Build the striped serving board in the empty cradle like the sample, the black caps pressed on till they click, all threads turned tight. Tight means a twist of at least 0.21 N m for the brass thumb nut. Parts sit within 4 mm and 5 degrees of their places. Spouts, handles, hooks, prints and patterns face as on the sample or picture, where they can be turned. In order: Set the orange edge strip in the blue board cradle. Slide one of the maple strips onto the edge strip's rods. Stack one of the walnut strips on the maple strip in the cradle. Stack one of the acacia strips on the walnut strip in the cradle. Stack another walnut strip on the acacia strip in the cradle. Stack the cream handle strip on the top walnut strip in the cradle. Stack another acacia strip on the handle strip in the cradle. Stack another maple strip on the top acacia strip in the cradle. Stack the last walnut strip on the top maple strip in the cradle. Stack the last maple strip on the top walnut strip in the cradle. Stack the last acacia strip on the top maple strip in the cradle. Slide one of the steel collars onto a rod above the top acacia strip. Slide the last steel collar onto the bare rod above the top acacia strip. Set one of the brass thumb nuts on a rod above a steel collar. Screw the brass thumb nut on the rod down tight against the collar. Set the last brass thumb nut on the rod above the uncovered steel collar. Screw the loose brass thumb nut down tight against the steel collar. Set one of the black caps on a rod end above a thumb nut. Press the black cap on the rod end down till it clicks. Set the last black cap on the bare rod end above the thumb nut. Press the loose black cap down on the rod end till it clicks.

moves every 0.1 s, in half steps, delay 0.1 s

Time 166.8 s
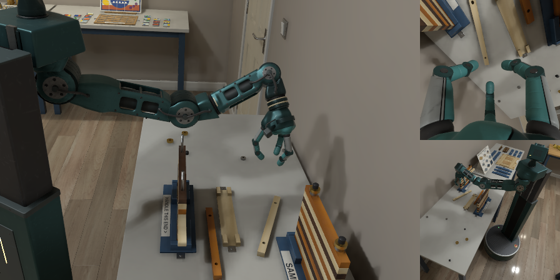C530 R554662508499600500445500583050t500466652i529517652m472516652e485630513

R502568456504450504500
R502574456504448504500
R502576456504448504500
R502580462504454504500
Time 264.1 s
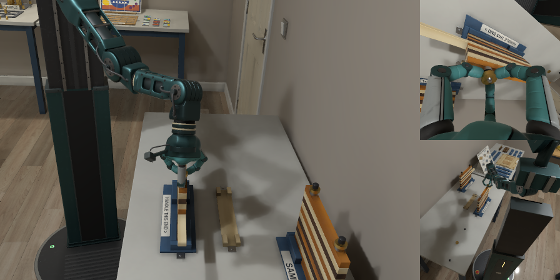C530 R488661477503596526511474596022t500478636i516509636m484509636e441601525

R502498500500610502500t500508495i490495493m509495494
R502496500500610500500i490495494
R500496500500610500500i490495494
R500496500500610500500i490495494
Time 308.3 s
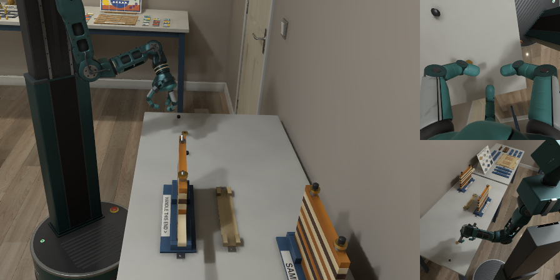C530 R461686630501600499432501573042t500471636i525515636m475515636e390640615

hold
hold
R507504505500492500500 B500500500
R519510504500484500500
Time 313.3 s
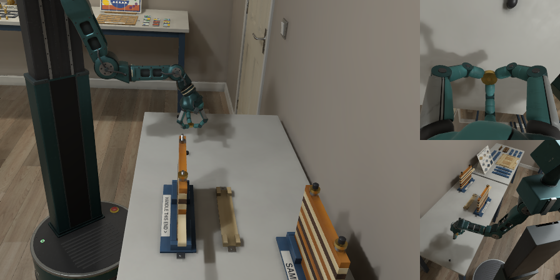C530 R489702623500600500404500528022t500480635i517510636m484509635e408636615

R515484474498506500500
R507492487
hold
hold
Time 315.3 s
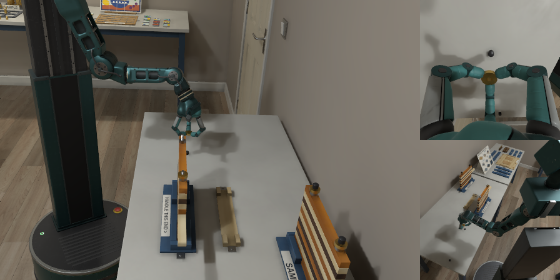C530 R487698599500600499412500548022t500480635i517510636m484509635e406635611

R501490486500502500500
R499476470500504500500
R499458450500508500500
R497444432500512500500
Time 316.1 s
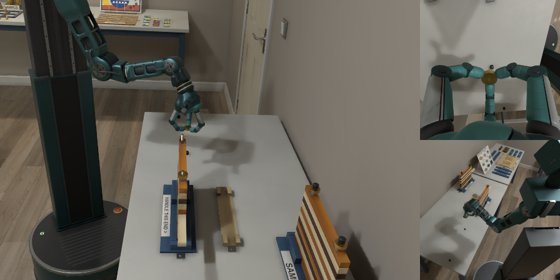C530 R486677573500600500420500560022t500479635i517510636m484509635e410632602

R498420402500516500500
R498422402500516500500
R498422402498516500500i495496497m505496497
R498426402498514500500i495496497m505496497
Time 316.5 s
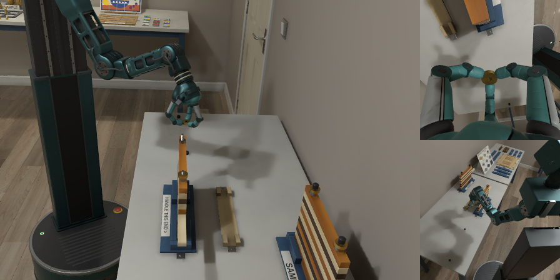C530 R486662554500600500427500568022t500479635i517510636m484509635e416628594

R497432408500514500500i495496497m505496497
R497442416500514502500i495496497m505496497
R499456428498512502500i495496497m505496497
R500470440498510500500i495496497m505496497
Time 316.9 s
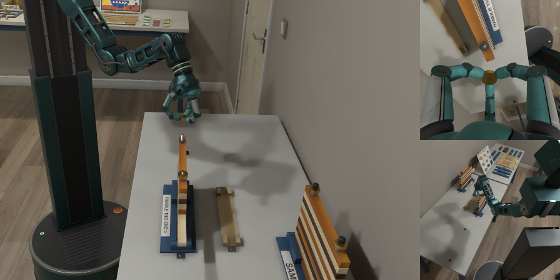C530 R485647532500600500435500576022t500479635i517510636m484509635e424617579

R500494458i495496497m505496497
R499516474500504498500i495496497m505496497
R499526486i495496497m505496497
R500524496i495495497m505496497
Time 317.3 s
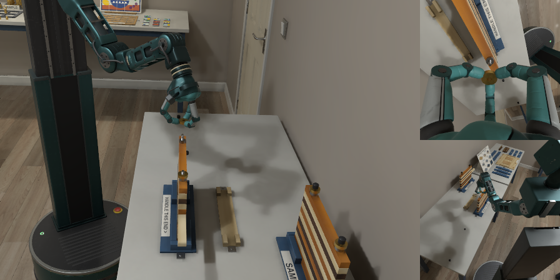C530 R485649525500600500438500579022t500479636i517510636m484509635e424615576

R500516500i495495497m505495497
Ri495495497m505495497
Ri495495496m505495496
Ri495495496m505495496
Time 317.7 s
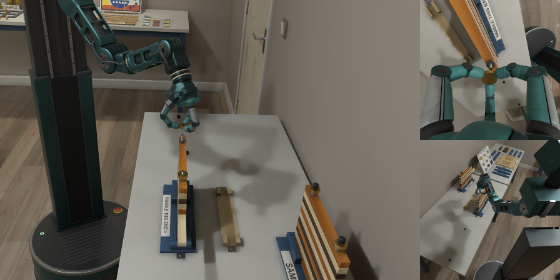C530 R485651525500600500438500579022t500479636i516509636m484509636e423615576

Ri495495496m505495496
R498504502i495495497m504495497
R498508502i495495497m504495497
R498510502i496495497m504495497
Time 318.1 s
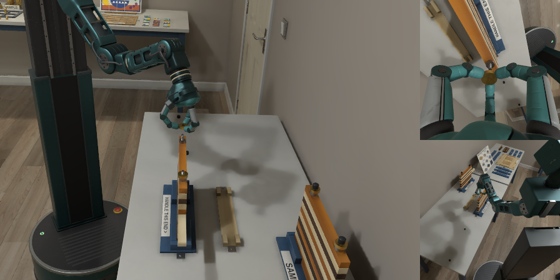C530 R485652526500600500438500579022t500479636i516509636m484509635e423616576

R498510502i495495496m504495496
R500512500i495495496m504495496
R500512500i495495497m504495497
R498510502i496495497m504495497
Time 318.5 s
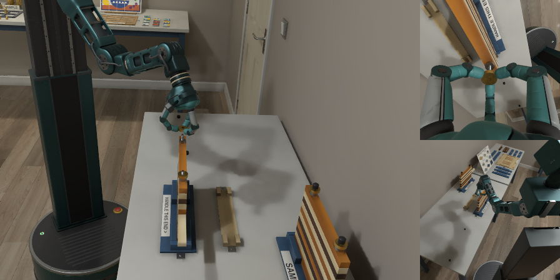C530 R485654526500600500438500579022t500479636i516509635m484509635e423616577

R498510502i496495496m504495497
R500510500i495495496m504495497
R500510500i496495497m504495497
R498510500i496495497m504495497
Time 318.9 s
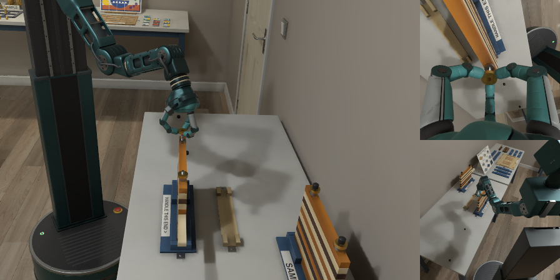C530 R484657526500600500438500579022t500479636i516509635m484509635e422617577

R498512500i496495497m504495497
R500512500i496495497m504495497
R500510500i496495497m504495497
R500510500i496495497m504495497
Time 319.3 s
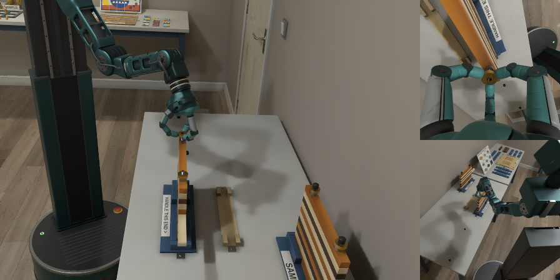C530 R484659526500600500438500579022t500479636i516509635m484509635e421618578

R500510500i496495497m504495497
R500510500i496495497m504495497
R500508500i496495497m504495497
Ri496495497m504495497
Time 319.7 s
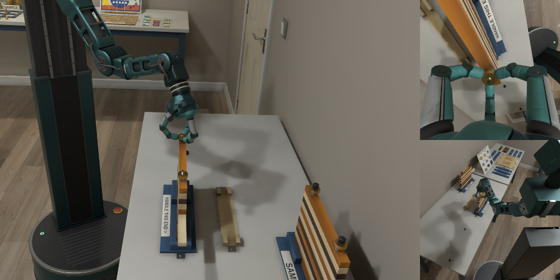C530 R484661526500600500438501579022t500480635i516509635m484509635e421618578

Ri496495497m504495497
Ri496495497m504495497
Ri496495497m504495497
R500504500500500502500t500502499i498497498m502497498
Rt500501500i499500500m501500500
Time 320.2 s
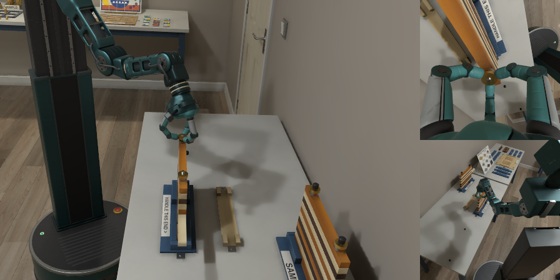C530 R484661526500600500438501579022t500480635i516509635m484509635e421618578

Rt500499500i501500500m499500500
Rt500498500i501501500m499501500
Rt500497500i502501500m498501500
Rt500497500i502501500m498501500
Rt500497500i502501500m498501500
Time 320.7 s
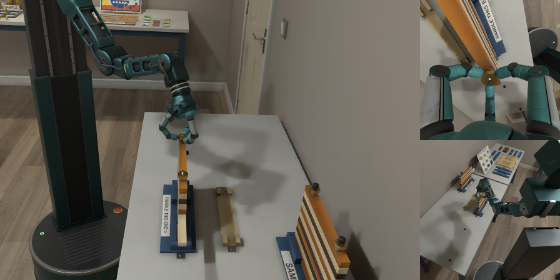C530 R484662526500600500438500579026t500477635i518510635m482510635e421618578

Rt500499500i502501500m498501500
Ri502501501m498501501
Rt500500501i502501501m498501501
R500498500504500502500
R500498500511498509500
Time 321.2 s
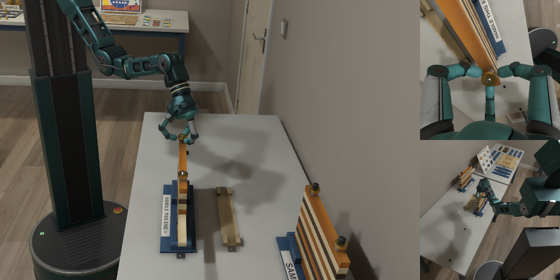C530 R484662526500600500438500579032t500475636i521512636m479512636e421618578

R500498500518496516500
R502498498522496520500
R502498498520496516500
R500496498515496511500
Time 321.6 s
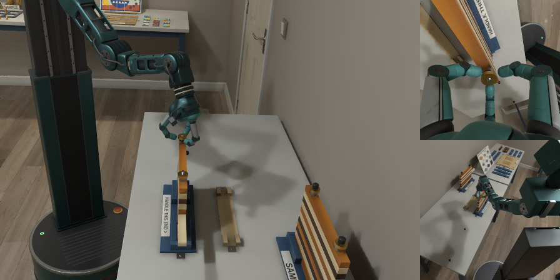C530 R484661526489599512437484576033t500475636i521512636m479512636e427610572

R498498500509498507500
R498498502
hold
hold
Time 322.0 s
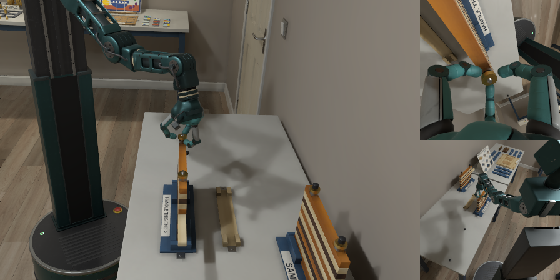C530 R484661526483597519437474574033t500475636i521512636m479512636e430603569

hold
Rt500506500i496498500m504498500
hold
Ri496498500m504498500
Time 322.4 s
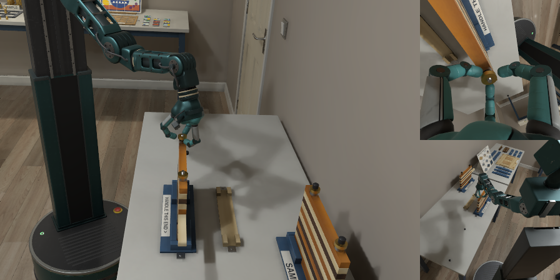C530 R484661526483597519437475574029t500478637i520511636m480511636e430604569

Rt500498499i496498500m504498500
Ri500500501m504498500
Rt500502498i497498498m503498498
Rt500507497i493496495m506497495
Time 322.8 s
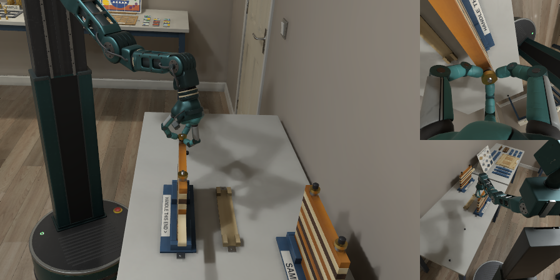C530 R484661527483597519437475574025t500477636i518510637m484509637e430604569

Rm506497495
R500498498500510500500
R500498500500532498500m506496496
R500498500500560500500t500505498
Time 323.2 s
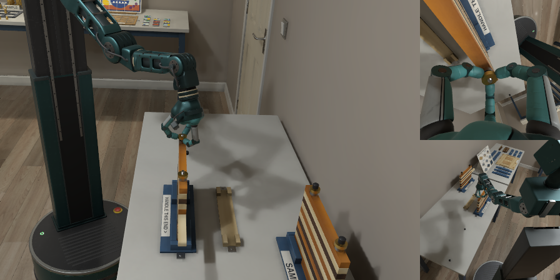C530 R484661527486597521446475580023t500479636i517510636m484509635e430604569

R500498500500586500500
R500498500500604500500t500506497i493496496m507496496
R500498500500610500500i492496495m508496495
R502498500500610500500t500507496i491495494m509495494
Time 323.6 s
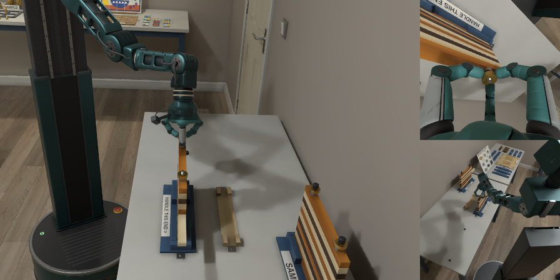C530 R484661527501597525504475597022t500479636i517510636m484509636e431602569

R502498500500610500500t500508496i490495494
R500498500500610500500i490495494
R500498498500610500500i491495494
R500498498500610502500
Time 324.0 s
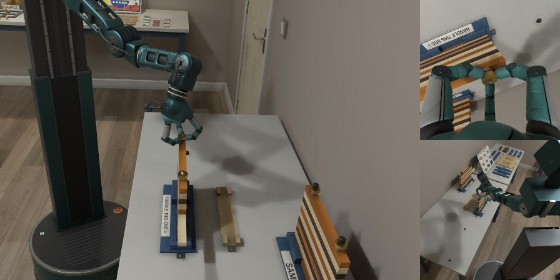C530 R485661526520597516574475562022t500480636i516509636m484509636e434598568

R500496498500610502500
R500498498500610500500
R500498498500612500500i490496494m510495494
R498496498500610500500i490496494m510495494
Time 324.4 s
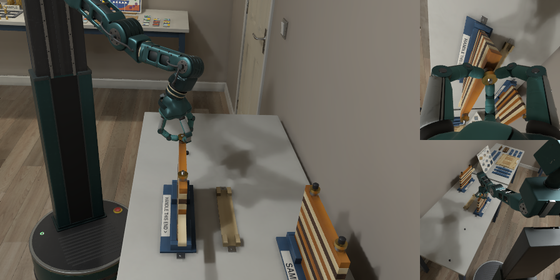C530 R486661526525597496596475486022t500480636i516509636m484509636e436591565

R498498498500610500500i490496494m510495494
R500498498500610498500i490496495m510495494
R498498498500612498500i490496495m510495494
R498498498500610500500t500508495i490496494m510496494
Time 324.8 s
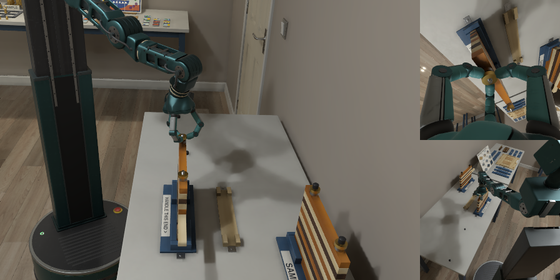C530 R485661525512597477544475414022t500480636i516509636m484509636e435591564

R498498498500610500500i490496494m510496494
R498498498500610500500i490497494m510496494
R498498498500610500500i490497494m510496494
R498498500500610498500i490497494m510496494
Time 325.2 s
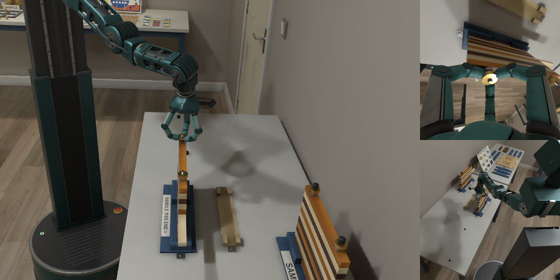C530 R485661525493597476476475406022t500480636i516509636m484509636e434594564

R496498500500610498500i490497494m510496494
R496498500500610500500i490497494m510496494
R498498500500610500500i490497494m510496494
R500498502500610500500i490497494m510496493
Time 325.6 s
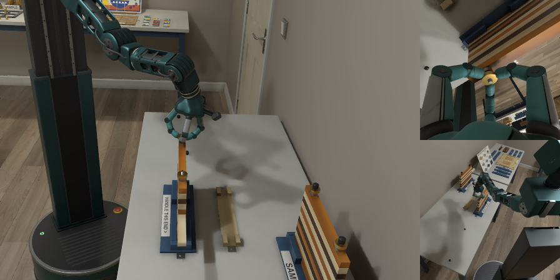C530 R484661525477597489414475456022t500480636i516509636m484509636e431600566

R498498502500610500500i490497494m510496493
R500498502498598500500i490497494m510496493
R500498502498578500500i490498495m510496494
R500498502500552500500i490498495m510496494
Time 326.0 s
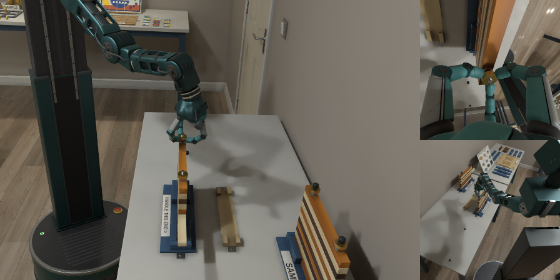C530 R484661526476597507408475529022t500480636i516509636m484509636e430603568

Rt500505497i493499497m507498496
R498498500500504500500i493499497m507498496
Ri493499497m508498496
Ri492499496m508498495
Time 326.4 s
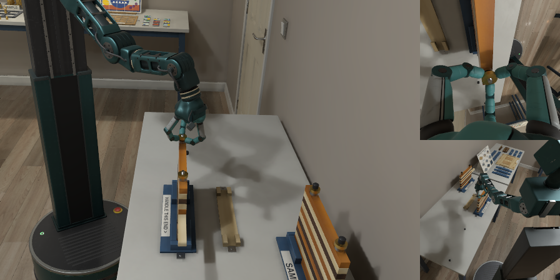C530 R484661526478597511413475543022t500480636i516510636m484509636e430604568

Ri492499496m508498495
Ri492499496m508498495
Ri492499496m508498496
R498496502i492499496m508498496
Ri492499496m508498495
Ri492499496m508498495
Ri492500496m508498495
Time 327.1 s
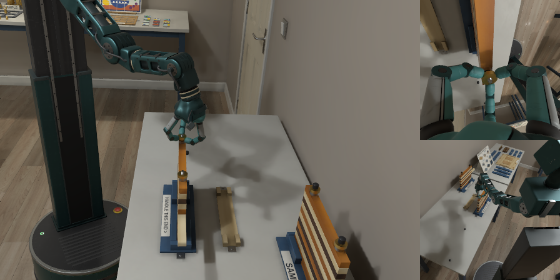C530 R484661526477597511413475543022t500479636i516510636m484509636e429604568

Rt500504497i494500497m506498496
Rt500502499i497500499m503499499
R500496500500496500500t500499500i501500500m499500500
R500496500500478500500t500499500m499501500
R498498500500454500500t500498500i501501500m498501500
R498500500500426500500t500498499i502501499m498501499
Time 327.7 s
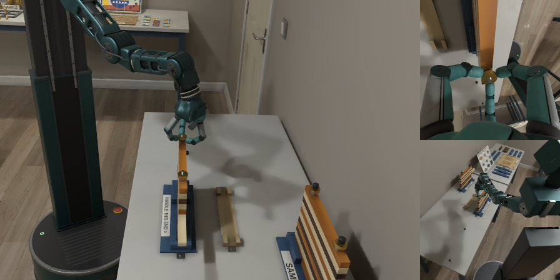C530 R484661526477597510410475537026t500477637i518510637m483510637e430603568

R498500500500404500500t500497499i503502499m497502499
R500500500500392500500i503502500
R500500498500390500500t500499500i503502500
R502500498500390500500m498501501
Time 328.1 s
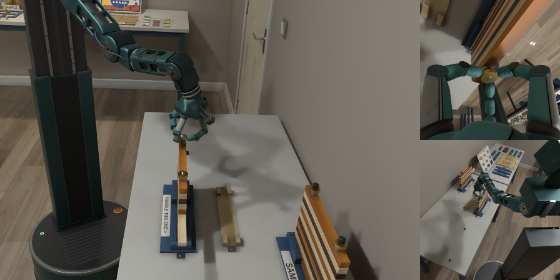C530 R483661526476597492407474472032t500474636i520512636m480512636e430602567

R502500498502390500500
R500500500502390500500
R500500500500390500500t500500501
R502500500500390500500
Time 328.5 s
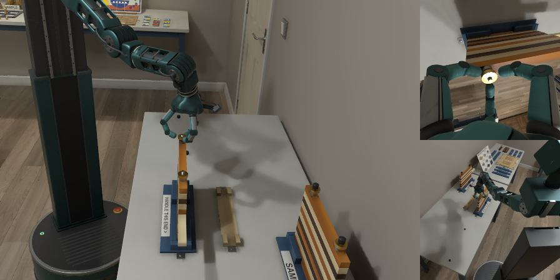C530 R484661525489597477459475412034t500474636i522513636m478513637e432597565

R502498500500390500500
R502498500500390500500
R500500502500390500500
R502498502500392500500
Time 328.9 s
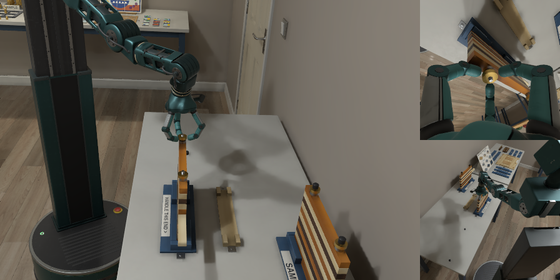C530 R485661525510597477538475411035t500474637i522513636m478513637e435592564

R502500502500390502500
R500500502500390502500
R500500502500390500500
R500500502500390500500
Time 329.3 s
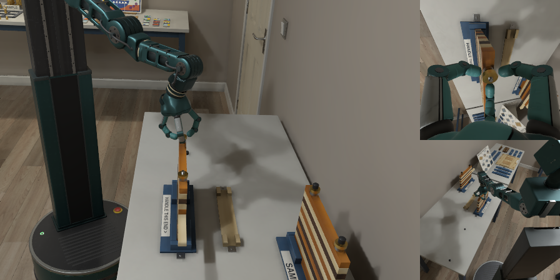C530 R485661525524597494594475478035t500474637i522513636m478513637e436592565

R500500502500390500500
R500500502500390500500
R500500502500390500500
R500500502500390500500
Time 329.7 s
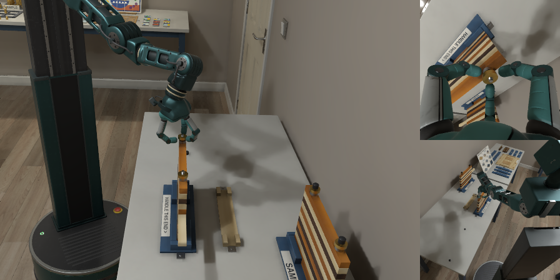C530 R485661526521597515579475556035t500474637i522513636m478513637e434597567

R498500502500392500500
R498500502500390500500
R498500500500390500500
R498500500500392498500
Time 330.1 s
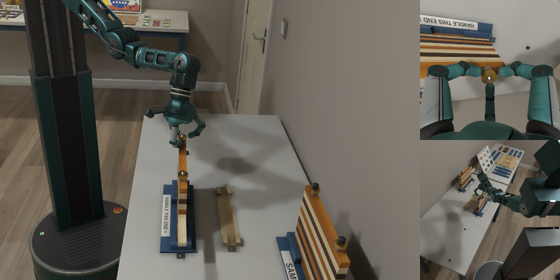C530 R485661527505597525521474594035t500474637i522513636m478513637e433600569

R498500500500394498500
R498500498498412500500
R498500498498434500500
R498500500500464500500
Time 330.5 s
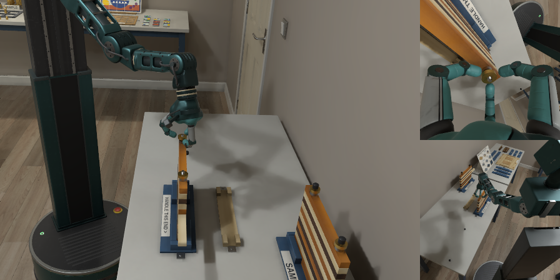C530 R484661527487597521450475583035t500474637i522513636m478513637e430603569

R500500500
hold
R500500500500500500500
hold
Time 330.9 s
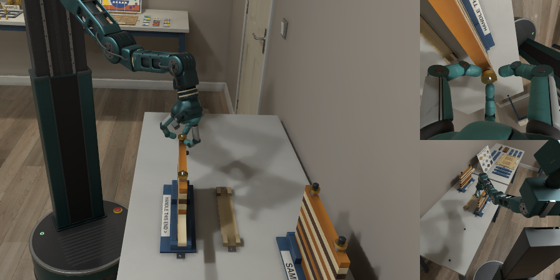C530 R484661526483597519437475574035t500474637i522513636m478513637e430604569

Rt500503500i498499500m502499500
Rt500505500i496498500m504497500
Rt500505500
Rt500499500i496498500m505497500
Ri496498500m505497500
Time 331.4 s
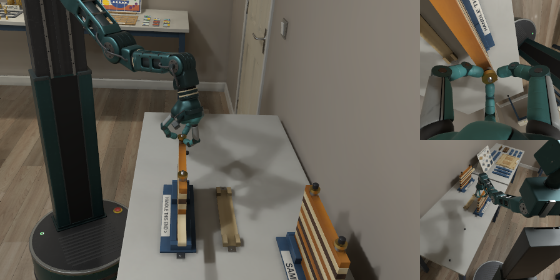C530 R484661526484597519437475574027t500478637i519511636m481511637e430604569

Ri496498500m500500499
Rt500500499i499500500m501499499
Rt500504498i497498497m505497497
Rt500506497i495497496m507496496
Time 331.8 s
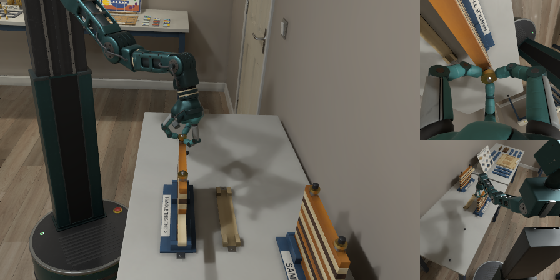C530 R484661527483597519437475574026t500476636i517510637m482510637e430604569

Rt500504498
R500498498500502500500t500504498i495497497m507496496
R500498498500522500500t500504498i494496496m508496495
R500500498500546500500
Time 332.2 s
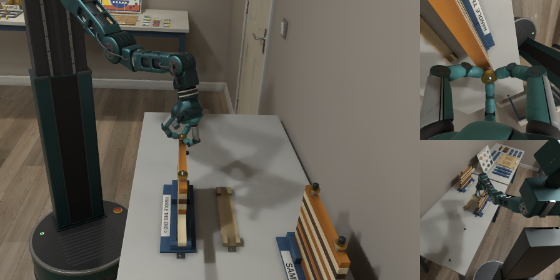C530 R484661527484597519439475575023t500478636i516509636m484509636e430604569

R500500500500574500500
R500500500500598500500t500505498m508495495
R500500500500608500500
R500498500500610500500t500505497i492496495m509495494
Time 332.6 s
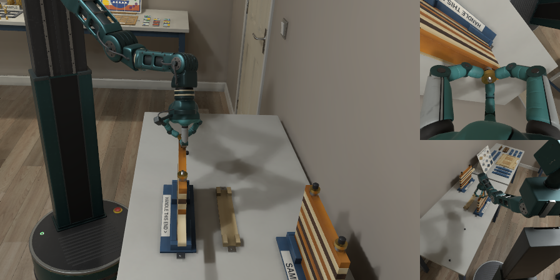C530 R484661527498597525494475597023t500478636i516509636m484509636e431603569

R500498500500610500500t500506497i491495495m510495494
R502500500500610500500i491495494m511494493
R502500500500610500500m511494493
R500498500500610500500m510495493
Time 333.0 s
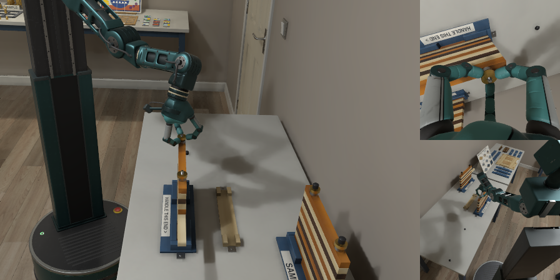C530 R485661526520597516575475562022t500478636i516509635m484509636e434597568

R500498500502610500500
R500500500502610500500
R500498500500610500500
R498498500500610500500
